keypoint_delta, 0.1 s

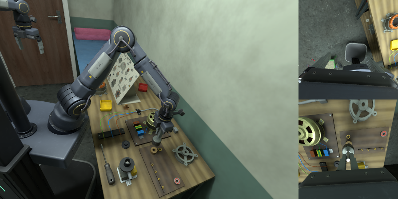R 161 613 509, -1 100 0, 41 0 -91, 11. L -626 440 885, 0 100 0, 100 0 -9, 110. Base. Camera 780, 11 61 78, 98 -18 0

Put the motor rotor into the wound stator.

R484452519505500491495500511 L499500500501500500501501500 B500500500
